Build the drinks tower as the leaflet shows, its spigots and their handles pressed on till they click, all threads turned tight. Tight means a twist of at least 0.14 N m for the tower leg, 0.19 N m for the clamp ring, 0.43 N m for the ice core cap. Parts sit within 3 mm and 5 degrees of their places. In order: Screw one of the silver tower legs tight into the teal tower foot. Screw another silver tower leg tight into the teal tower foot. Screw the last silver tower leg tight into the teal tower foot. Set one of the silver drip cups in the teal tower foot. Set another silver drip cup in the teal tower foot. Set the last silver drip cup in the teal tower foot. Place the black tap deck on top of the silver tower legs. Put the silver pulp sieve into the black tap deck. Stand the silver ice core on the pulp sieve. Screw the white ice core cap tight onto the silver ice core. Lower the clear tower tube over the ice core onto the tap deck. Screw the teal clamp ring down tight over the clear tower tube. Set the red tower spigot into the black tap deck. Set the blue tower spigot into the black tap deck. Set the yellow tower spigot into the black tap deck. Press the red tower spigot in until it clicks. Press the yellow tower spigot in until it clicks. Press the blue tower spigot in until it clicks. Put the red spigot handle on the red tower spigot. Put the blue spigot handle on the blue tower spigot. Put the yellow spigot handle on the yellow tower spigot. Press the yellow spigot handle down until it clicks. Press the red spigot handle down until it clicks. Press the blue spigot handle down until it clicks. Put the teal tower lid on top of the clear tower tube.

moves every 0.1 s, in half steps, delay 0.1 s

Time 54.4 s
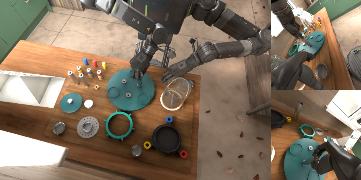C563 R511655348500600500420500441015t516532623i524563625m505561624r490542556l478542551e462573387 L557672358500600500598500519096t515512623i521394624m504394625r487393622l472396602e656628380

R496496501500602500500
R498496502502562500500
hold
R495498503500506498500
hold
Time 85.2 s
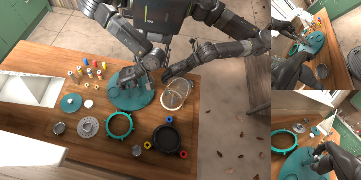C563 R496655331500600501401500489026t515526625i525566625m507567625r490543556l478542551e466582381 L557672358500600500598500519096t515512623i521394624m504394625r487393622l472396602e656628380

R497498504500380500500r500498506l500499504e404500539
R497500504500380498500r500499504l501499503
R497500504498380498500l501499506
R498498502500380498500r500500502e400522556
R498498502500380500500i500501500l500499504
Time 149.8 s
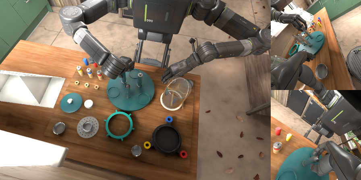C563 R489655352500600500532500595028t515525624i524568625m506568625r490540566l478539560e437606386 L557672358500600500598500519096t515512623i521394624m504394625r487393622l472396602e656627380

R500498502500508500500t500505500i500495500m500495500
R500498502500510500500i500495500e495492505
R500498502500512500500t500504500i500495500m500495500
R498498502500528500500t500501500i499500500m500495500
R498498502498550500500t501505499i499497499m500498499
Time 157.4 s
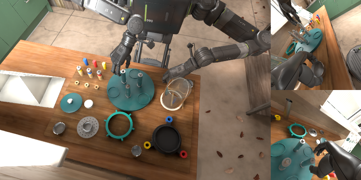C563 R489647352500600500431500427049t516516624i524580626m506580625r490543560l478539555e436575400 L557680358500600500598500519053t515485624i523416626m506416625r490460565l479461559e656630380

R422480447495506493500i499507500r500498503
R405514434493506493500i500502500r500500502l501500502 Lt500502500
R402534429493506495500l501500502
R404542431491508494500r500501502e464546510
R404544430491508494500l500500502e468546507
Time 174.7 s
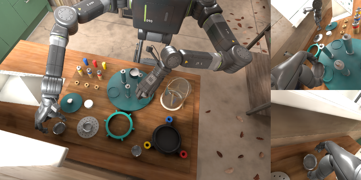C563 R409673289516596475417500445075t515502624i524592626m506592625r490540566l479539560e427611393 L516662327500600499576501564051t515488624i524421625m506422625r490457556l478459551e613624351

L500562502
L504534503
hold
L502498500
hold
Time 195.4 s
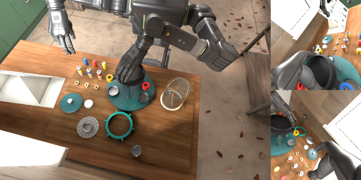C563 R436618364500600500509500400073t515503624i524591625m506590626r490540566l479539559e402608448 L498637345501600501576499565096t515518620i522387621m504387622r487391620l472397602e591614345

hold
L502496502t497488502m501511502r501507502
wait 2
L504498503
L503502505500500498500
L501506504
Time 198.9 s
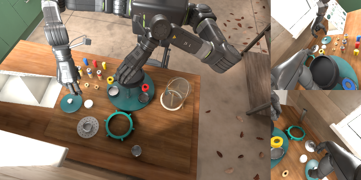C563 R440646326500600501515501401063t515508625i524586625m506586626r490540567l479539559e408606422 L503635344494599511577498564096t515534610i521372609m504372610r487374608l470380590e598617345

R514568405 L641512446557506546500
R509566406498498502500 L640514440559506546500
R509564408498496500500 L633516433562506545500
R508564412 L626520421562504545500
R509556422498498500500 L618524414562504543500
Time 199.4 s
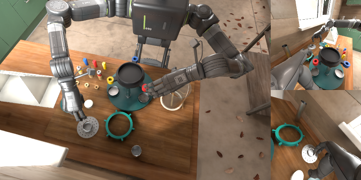C563 R444663303500600501518501402063t515508625i524586625m506586626r490540567l479539559e417611401 L534636332461575554580499560096t515535607i521371608m504371609r487370606l469376584e630642355

R506542440498498502500e546528443 L614528409562506543500e501546516
R504524464 L605540418560506542500
R500508486 L593558428556506540500
L567570448549504532500
L535566473539504525500
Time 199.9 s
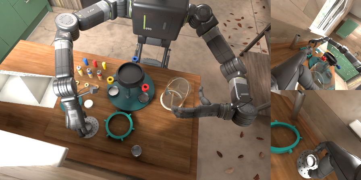C563 R445673290499600501519501402063t515508625i524586625m506586626r490540567l479539559e426617390 L561643313444522580582500557096t515535607i521371608m504371609r487370606l469376584e631654359

L510546491524504514500
L500524502
hold
R500498502
L497496504500500500500
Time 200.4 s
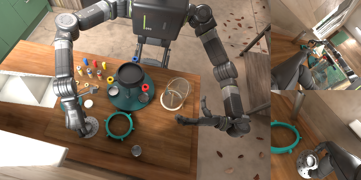C563 R445672290499600500519500402063t515508624i524586625m506586626r490540567l479539559e426617390 L566652309444500583583500556096t515535607i521371608m504371609r487370606l469376584e625660359

L498496502
R502500502t500502500i500497500m500497500
R500516502t500504500i500495500m500495500
R498532502t500504500i500495500m500495500
R498540502t500504500i500495500m500495500
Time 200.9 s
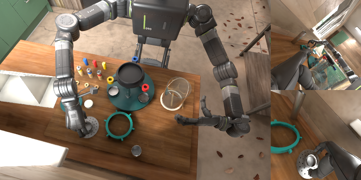C563 R445673289499600500519500402059t515509625i524583625m506583626r490540567l479539559e426618390 L566652309444500583583500556096t515535607i521371608m504371609r487370606l469376584e625660358

R500532502t500504500i500495500m500495500
R502518502t500504500i500495500m500495500
R500506502t500504500i500495500m500494500
Rt500504500i500495500m500494500
Rt500504500i500495500m500494500
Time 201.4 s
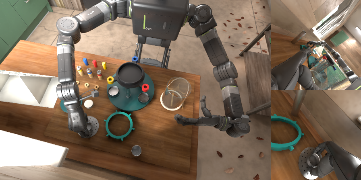C563 R445680289499600500519500402044t515515625i524575625m506575626r490540567l479539559e426621389 L566652309444500583583500556096t515535607i521371608m504371609r487370606l469376584e625660358

Rt500499500i500498500m500500499
Rt500506499m500497498r500500499
Rt501512498i499496499m500495498r500500497l500500498
Rt501517497i499494498m500493498
Rt501515498r500500497l501500497
Rt501515498i499492499m500491498r500500497
Rr500500497l501501498
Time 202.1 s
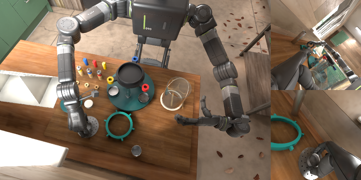C563 R445681289499600500519500402041t515517624i524573625m506573625r490540564l479539557e426622389 L566652309444500583583500556096t515535607i521371608m504371609r487370606l469376584e625660358

Rr500500497l500500498
hold
Rm500492498r500501497l500500498
R501492504
R501462504
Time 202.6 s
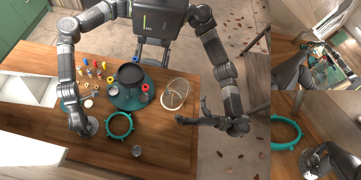C563 R445680289499600500519500402041t515516624i524572625m506572625r490540560l479540554e426622389 L566652309444500583583500556096t515535607i521371608m504371609r487370606l469376584e625660358

R503428507t500516497r500501498l500501498e502468502
R512394514e501448508
R524382526e497440518 L501498504
R540386541r499501499l500501499e494436521
R554398553
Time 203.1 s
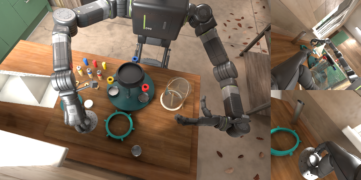C563 R448661292499600500519500402041t515517624i524572626m506572625r490542557l478541551e425613392 L566652309444500583583500556096t515535607i521371608m504371609r487370606l469376584e625660359

R566412566502500500500
R571422573
R576428577
R578432578e496454534
R582436580e503452529
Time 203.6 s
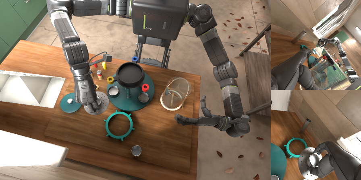C563 R464641309499600500519500402041t515517624i524572626m506572625r490542556l478542551e422600401 L566652309444500583583500556096t515535607i521371608m504371609r487370606l469376584e625660359

R582440580e508452526
R582446582e511456522
R583448585
R585456585
R585466585
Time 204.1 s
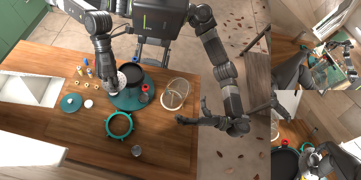C563 R484628329499600500519500402041t515517624i524572626m506572625r490542556l478542551e423589408 L566652309444500583583500556096t515535607i521371608m504371609r487370606l469376584e625660358

R575494575e519470505
R561522561502500500500e516480499
R536544538e509496493
R517546519e502508490
R503532507e497510493
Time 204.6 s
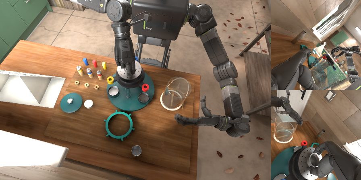C563 R498631343499600501519501402041t515517624i524572626m506572625r490542556l478542551e426582409 L566653309444500583583500556096t515535607i521371608m504371609r487370606l469376584e625660358

Re499504496
hold
hold
R500498502
hold
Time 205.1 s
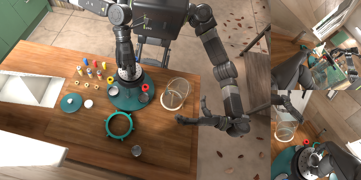C563 R498634344499600501519501402041t515517624i524572626m506572625r490542556l478542551e426583409 L566652309444500583583500556096t515535607i521371608m504371609r487370606l469376584e625660358

hold
R498498502
R498498502
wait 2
R500498502
R500502502500500498500
R500506502498500498500
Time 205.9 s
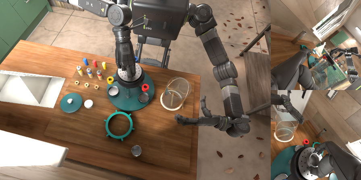C563 R498635343499600501519501402041t515517624i524572626m506572625r490542556l478542551e426584409 L566652309444500583583500556096t515535607i521371608m504371609r487370606l469376584e625660358

R499508504498500498500
R499508504
R500508502
R500508502
R500508502
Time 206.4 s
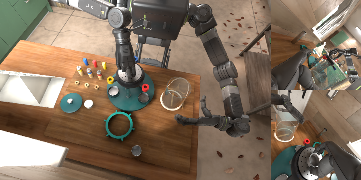C563 R498637343500600501519501402041t515517624i524572626m506572625r490542556l478542551e425585408 L566652309444500583583500556096t515535607i521371608m504371609r487370606l469376584e625660358

R498510502
R498510502
R497508504
R499508504
R500508502
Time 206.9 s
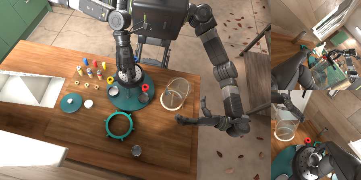C563 R498640343500600501519501402041t515517624i524572626m506572625r490542556l478542551e425586408 L566652309444500583583500556096t515535607i521371608m504371609r487370606l469376584e625660358

R500510502
R500508502
hold
hold
hold
Lt500500501i500501501
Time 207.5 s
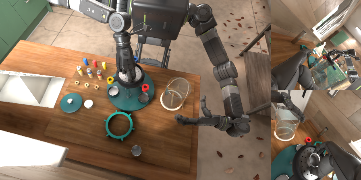C563 R498641343500600500519500402041t515517624i524572626m506572625r490542556l478542551e425587407 L566652309444500583583500556096t515535607i521371608m504371609r487370606l469376584e625660358

Lt501496505i501506506m500503503r500509504l500501502
Lt503489510i502514512m501510509r500542510l502520516
Lt502482513i502518513m502518514r501579487l506562517
Lt501482511i501517510m502519513r502574464l509580488
Rt502515498m500493499r500501500 Lr504542456l508559461
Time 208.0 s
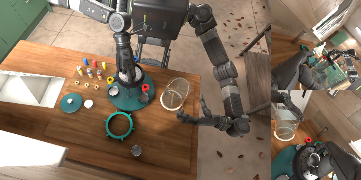C563 R498641343500600500519500402041t515516624i524572626m506572625r490542556l478542551e425587407 L566652309444500583583500556096t517521619i523386621m506384620r487436606l473420605e625660358

Lt498494502l503523462
Li500502501l501502480
Ll500500493
R500498502500500500500 Lr500500496
hold
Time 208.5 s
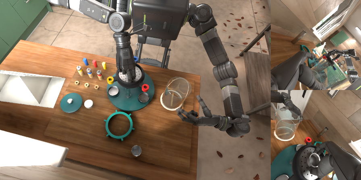C563 R498641343500600500519500402041t515516624i524572626m506572626r490543556l478542551e425587407 L566652309444500583583500556096t515512623i523394624m506393626r490460570l479461561e625660358

Lr500500498
Lr500500499
R500498502
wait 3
R497500504t500511499i500495499m500495499 L484492485491488492500t500492502i500503501m500504500
R497504504t500503500i500499500m500499500 L467486464482472487500t500486501i500509501m500509499
Rt500499500i500501500m500501500 L448478445471456477500t500484501i500511501m500511500
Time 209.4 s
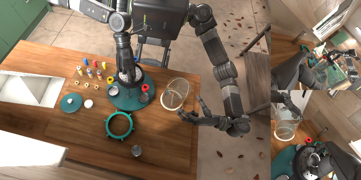C563 R498641343500600500519500402041t516516624i524572626m506572626r490543556l478542551e425587407 L565652308443502582582500557096t515511623i523395624m506394626r490460566l478461560e625659358

Rt500499500i500501500m500501500 L435476437468448470500t500488500i500512500m500512500
R497500504t500498500i500502500m500502500 L426472431469444465500t500489500i500511500m500513500
R497494504t500498500i500503500m500503500 L424474431472442461500t500494500i500511500m500512500
R495472503t500495500i499508500m500509500r500499502l500499501 L420474434474442459500t500496500i501500500m500501500
R491446505t500493500i499510500m500513500r500497503l500498504 L417474436479440456500t500489499i500503500m500502500r500500498l500500498e496434477
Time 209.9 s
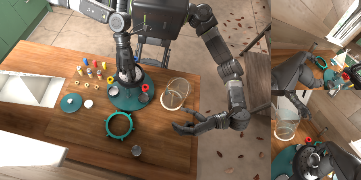C563 R498642343500600500519500402046t515513625i524575626m506574626r490543556l478542551e424587407 L550649291421535550553499585061t515490624i523414626m506414625r490460566l478461560e628654358

R467434513500502500500t500496500m500509500r500498506l501497504 L412472441483440457500t500499500i500503500m500503500r499500500l501500500
R439438524500504500500t500499500m500503500r500499505l501499505 L410472443485442455500t500495500i500505500m500506500r500500499l500500499
R412452532500504500500r500499504e452516569 L404472444491442454500t500504500m500503500r500500501l500500501
R398466538500504500500r500499503l500500503e447528576 L402474443496442453500t500503500
R394474539500504500500r500500502e449536577 L407476446499444455500
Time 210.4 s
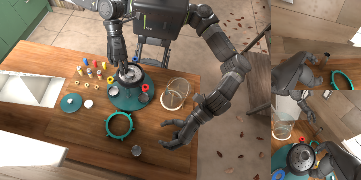C563 R488629346500600500517500401062t515508625i523585626m506585626r490540563l478539557e419587417 L530645274427568507508499600051t515485624i524418626m506418625r490460565l478461559e620636350

R396476540500506500500r500500502l500500502e453542575 L417478452501448458500
R397474538e460544572 L435480465503458468500
R398476538500504500500r500500501l501500501e467546567 L455486476504470476500
R398474538500504500500e471546564 L480492489502484488500
R402474539500506502500 L494496497
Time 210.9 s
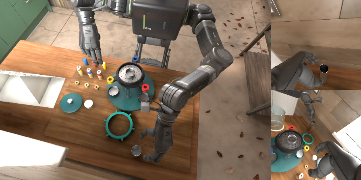C563 R462623355501600500514500401061t515509625i523585626m506585626r490540566l478539559e407597435 L513642262452587486471499596054t515488624i524418626m506418625r490460566l478461560e587619345

R407474535
R413478534500504502500
R429482527
R448486520
R474490510502502500500
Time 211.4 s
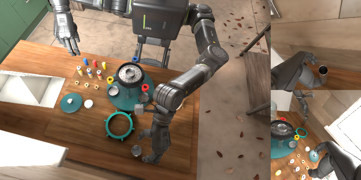C563 R441619362500600500510499401061t515509625i523585626m506585626r490540566l479539559e403607447 L512641261454588485468500595054t515488624i524418626m506418625r490460566l478461560e583618345

hold
hold
R504498503500500502500
hold
hold
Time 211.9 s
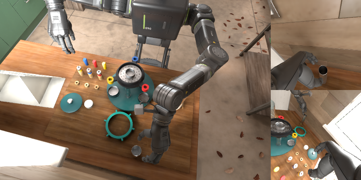C563 R436618363500600500509500400061t515509625i523585626m506585626r490540566l479539559e402608448 L512641261454588485468500595054t515488624i524418626m506418625r490460566l478461560e583618345

hold
R504498501
R506496501 L502496502
R508496501
hold
hold
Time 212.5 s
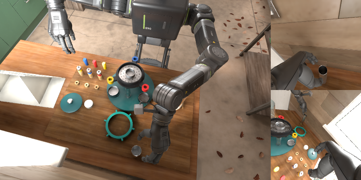C563 R436617364500600500509500400061t515509625i523585626m506585626r490540566l479539559e402608448 L512641261454588485468500595054t515488624i524418626m506418625r490460566l478461560e583618345

hold
R502498502 L492518499t500497500i500503500m500503500
L481540495t500495500i500505500m500505500
L475552494t500495500i500505500m500505500
L479542494t500496500i500505500m500505500
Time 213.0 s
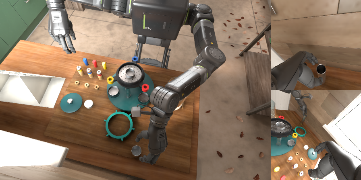C563 R436617364500600500509500400061t515509625i523585626m506585626r490540566l479539559e402608448 L509646261454588485469500595048t515485624i524422626m506422625r490460566l478461560e581620345

L490524496t500496500i500506500m500505500
L498508500t500496500i500506500m500505500
Lt500496500i500506500m500505500
Lt500496500i500506500m500505500
L502498502t500496500i500504500m500505500
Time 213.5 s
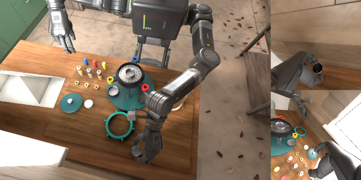C563 R436617364500600500509500400061t515509625i523585626m506585626r490540566l479539559e402608448 L507651260454588485468500595034t515479624i524430626m506430625r490460566l478461560e578623345

Lt500501500i500501500m500505500
Lt500494499i499504499m500502499r500500499l501500499
L504482503500502500500t501487497i499507498m500504498r500500497l501500497
L503452505500508500500t501484497i499508498m500504498
L501418516500516500500t501487497i499507498r500500497l501500497
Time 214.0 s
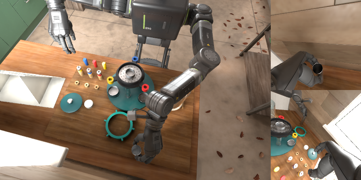C563 R436618364500600500509500400061t515509625i523585626m506585626r490540566l479539559e402608448 L507650260454588486469500595031t515479624i524432626m506432625r490460564l479461558e578623345

L500398536500526500500r500500497l501500497
L498402559500530500500t502486497i499508498m500505498r500500497
L500412577500534502500t502484497i499509498m500506498r500500497l500500498e551468498
L497428591500534502500r500500497l500500498e553476497
L498438599500534500500l500499498e555482501
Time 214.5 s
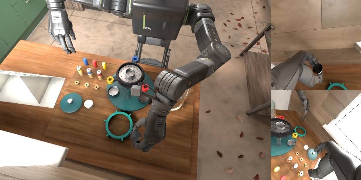C563 R436617364500600500509500400061t515509625i523585626m506585626r490540566l479539559e402608448 L505628272452588496491500600031t515478624i524432626m506432625r490460560l479461554e584615345

L495444605500534500500r500499498l500499498e544484501
L495444607500534500500
L495446607502532500500
L493444604502532500500r499499499l500499499
L493444604502534500500
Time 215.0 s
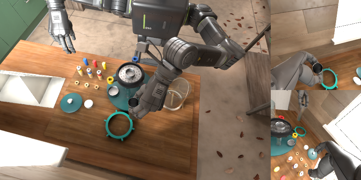C563 R436617364500600500509500400061t515509625i523585626m506585626r490540566l479539559e402608448 L503616297453588508518500598031t515478624i524432626m506432625r491459557l479460552e595610346

L493444606502534500500
L495446605500534502500r500498499l500499499
L495444605500534502500e505474507
L495446605500534500500e499472508
Re499504496 L495450607502532500500
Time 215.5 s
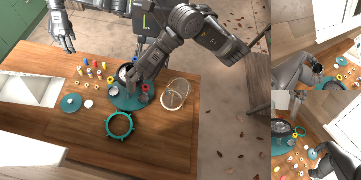C563 R436618364500600500509500400061t515509625i523585626m506585626r490540566l479539559e402608448 L501603322457588521545501589031t515478624i524432626m506432625r490457556l478458550e598607347

L494468598502530500500
L494498586502528500500
L496522560500522500500
L500538535500516500500
L504532513500510500500
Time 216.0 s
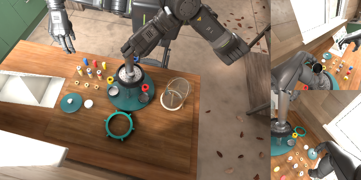C563 R436618364500600500509500400061t515509625i523585626m506585626r490540566l479539559e402608447 L499601343463588530564500577031t515478624i524432626m506432625r490457556l478458550e597605347

hold
hold
hold
L502498500
L502502500502500498500
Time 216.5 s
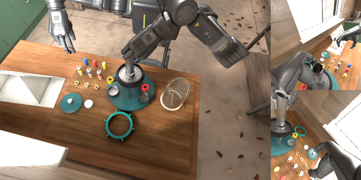C563 R436617364500600500509500400061t515509625i523585626m506585626r490540566l479539559e402608448 L499605344464588532566500575031t515478624i524432626m506432625r490457556l478458550e598609347

L504506499
L504510499
L504510501
L504510503
L504508503
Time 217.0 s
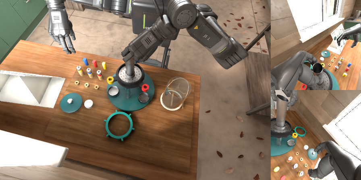C563 R436618364500600500509500400061t515509625i523585626m506585626r490540566l479539559e402608448 L499607343465588533566499575031t515478624i524432626m506432625r490457556l478458550e598610346

L504508501
L502508500
L502510502
L502510502
L504510503
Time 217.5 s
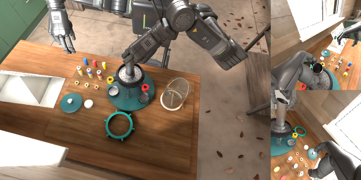C563 R436617364500600500509500400061t515509625i523585626m506585626r490540566l479539559e402608448 L499609343465588533566499575031t515478624i524432626m506432625r490457556l478458550e598612346

L504508501
hold
L502502502500500498500
hold
hold
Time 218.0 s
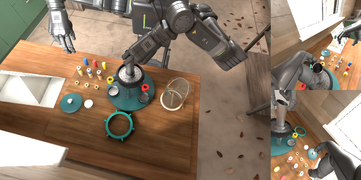C563 R436617364500600500509500400061t515509625i523585626m506585626r490540566l479539559e402608448 L499611343465588533566498575031t516478624i524432626m506432625r490457556l478458550e599613346

hold
Lt501487497i499505498
Lt498502502i500492500m500495500r500502504l500501501
Lt500527500i502467496m499471498r499499529l502505514
Lt499549490i500446486m499449490r497467556l501493542
Lt501551481i498451483m498452487r496421546l495452551
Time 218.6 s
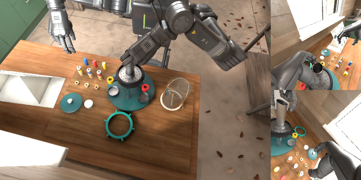C563 R436618364500600500509500400061t515509625i523585626m506585626r490540566l479539559e402608447 L499612343465588533566498575065t515493626i525411624m506414625r490461575l479463559e599613346

Lt500532483i496472486m498466485r498414517l488414519
Li497489493l491425490
Lr501480491l495462479
Lt500502497r501494496l500490490
L504498501t500501498i500500499l500497496
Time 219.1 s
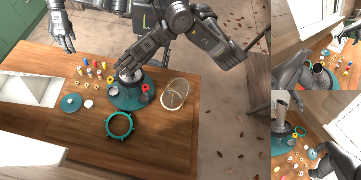C563 R436617364500600500509500400061t515509625i523585626m506585626r490540566l479539559e402608447 L499612343465588533566498575096t515535608i521370608m504370609r487371606l469377586e599613346

L504496501t500494505i500507505m500506505r500505504l502505505
L504492501t500490509i500506505m500511509r500511509
L509476495500500502500m500505504r500505504l502505506
L518452487502500502500t500499501i500505504m500505504r500505504l500502502
L521450471510494514500t500501499i500505504r500503502
